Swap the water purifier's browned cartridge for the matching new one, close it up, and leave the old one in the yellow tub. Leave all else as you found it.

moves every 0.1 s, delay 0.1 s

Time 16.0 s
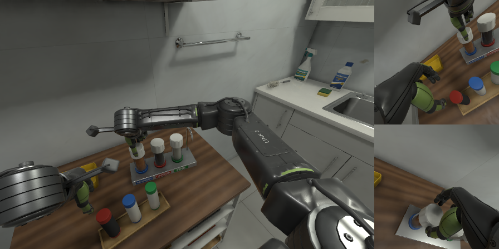C536 R447609364499600500486500599062t515509624i523585626m506585625r490540566l478540559e528557342 L432598306500600500553500416047t515484624i524423625m507422625r490460566l479461560e381554245 E468536

R501501498500556501500e447501481
R501500498500554500500e449491478
R502501497500545500500e457485479 Le500502501
R502498498501534501500
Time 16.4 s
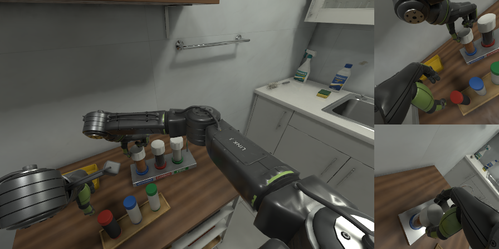C536 R447613364500600500564500577062t515509624i523585626m506585625r490540566l479539560e507559334 L432600306500600500554500416047t515484624i524423625m507422625r490460566l479461560e381555245 E468536

R501496499500519501500e482495489
R502500499499507500500e491497495
hold
R501499500
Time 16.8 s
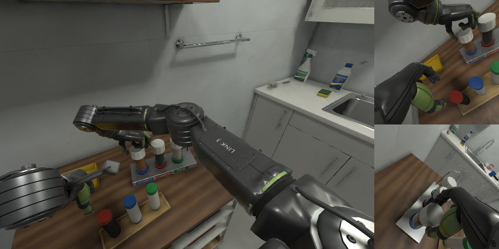C536 R447611363500600500585500552062t515509624i523585626m506585625r490540566l479539560e498555330 L433599306500600500553500415047t515484624i524423625m507422625r490460566l479461560e381555245 E468536

hold
hold
Rt500505500i500496500m500495500
Rt500506500i500495500
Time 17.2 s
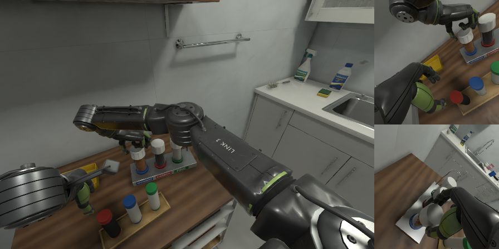C536 R447611363500600500585500552060t515509624i523584626m506584625r490540566l479539560e498555329 L433599306500600500553500416047t515484624i524423625m507422625r490460566l479461560e381555245 E468536

Rm500495500
Rt500499500i500495500m500498500
Rt500506500i500497500m500497499l500500499
Rt501515498i500494499m500493498r500500497l500500498
R501499499500499500500t501524497i499491499m500490498l501500497
R501499499500488500500r500500497
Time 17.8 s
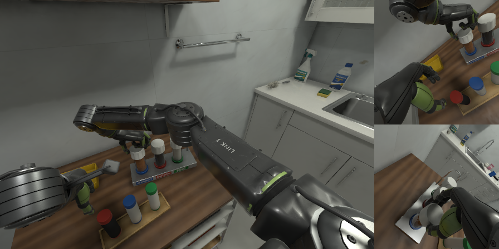C536 R447611364500600500585500553052t515513624i524580626m506580625r490540565l479539559e498555330 L432599306500600500553500416047t515484624i524423625m507422625r490460566l479461560e381555245 E468536

R501499500500473500500t501523496i499488499m500488498r500500497l501501497
R501499500500460500500t501521496r500500497
R501499501500451499500r500500497l500500498e541489519
R501499501500447499500r500500497l500500498
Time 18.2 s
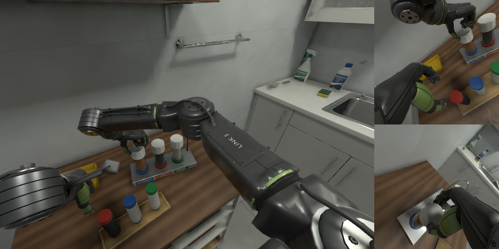C536 R447611363500600500553500585051t515515624i524580626m506580625r490540561l479540555e512551337 L432599306500600500553500415047t515484624i524423625m507422625r490460566l479461560e381555245 E468536

R501500500500446499500e547491515
R501500500500446499500t502523496i499490498r500501497l500501498
R501500500499446499500
R501501500499447499500e542502506
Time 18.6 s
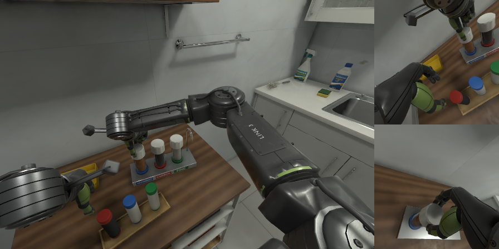C536 R447611363500600500475500597051t516514624i524579625m506579625r491540558l479540553e532549342 L432599306500600500553500415047t515484624i524423625m507422625r490460566l479461560e380555245 E468536

R501501500499448500500t501523496i499490499m500490498r499501499l500501499e533499503
R501501500500454500500
R502501501500461500500e516502500
R501502501499465499500t499523496r500502499l500501499
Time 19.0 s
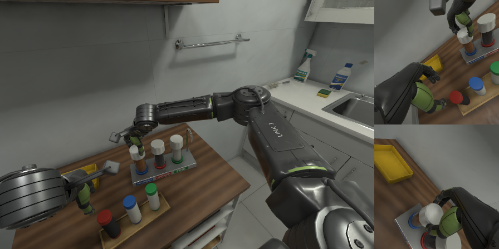C536 R447611363500600500421500561050t517514624i524580625m505579625r490541557l478541552e542549343 L432600306500600500554500416047t515484624i524423625m507422625r490460566l479461560e380555245 E468536

R501502501499466499500
R501502500499465499500
R501502500499465499500e490530500
R501503500499462498500e481539498
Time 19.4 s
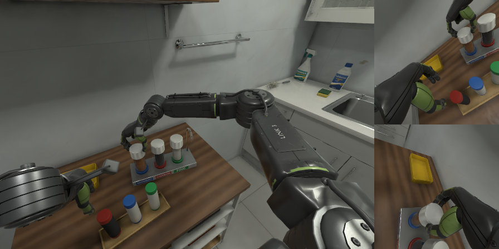C536 R447610363500600501400500506050t517514624i524580625m505579625r490543556l478542551e542556343 L432599306500600500553500416047t515484624i524423625m507422625r490460566l479461560e380555245 E468536

R501503500498457498500e467535495
R502503499498458498500
R502503499498468498500
R502503499499480498500
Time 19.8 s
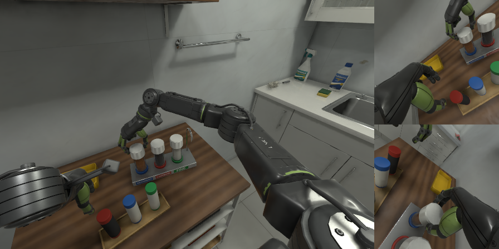C536 R447610364499600500414499449050t517514624i524580625m505579625r490543556l478542551e529565341 L432599306500600500553500416047t515484624i524423625m507422625r490460566l479461560e381555245 E468536

R502503499499490499500t497523496m501490498
hold
hold
hold
